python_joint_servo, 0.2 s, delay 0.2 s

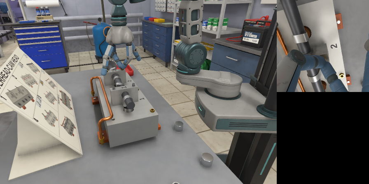R joints 20 -40 -1 103 -1 79 -123, 513 55 177, 0 0 -100, -81 59 0, 0, tips 0 -7 154, 109 0 150, 0 7 154, -98 0 156. Torso joints 544. Base. Camera 386 738 413, 8 -88 -47, -100 -8 -3
arm.servo_j([0.351, -0.706, -0.026, 1.792, -0.009, 1.372, -2.148])
arm.gripper.move(0.000)
arm.move_thumb(0.000, -0.007, 0.154)
arm.move_index(0.109, 0.000, 0.150)
arm.move_middle(0.000, 0.007, 0.154)
arm.move_ring(-0.098, 0.000, 0.156)
torso.move(0.544)
base.move(0.000, 0.000, 0.000)

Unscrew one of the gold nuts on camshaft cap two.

arm.servo_j([0.327, -0.681, -0.036, 1.793, 0.008, 1.379, -2.021])
arm.gripper.move(0.022)
arm.move_thumb(0.000, -0.021, 0.158)
arm.move_index(0.120, 0.000, 0.142)
arm.move_middle(0.000, 0.022, 0.158)
arm.move_ring(-0.123, 0.000, 0.138)
